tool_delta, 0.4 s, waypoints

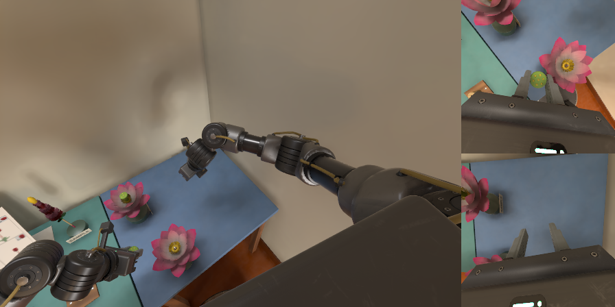R -156 670 461, -32 91 28, 65 0 76, 44. L -298 676 172, 9 90 43, 98 -1 -18, 29. Base. Head -24 50. Camera 1637, 0 77 64, 100 0 0

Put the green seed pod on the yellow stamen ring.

R500501500500500500500 L542590531503500495471 B500500500
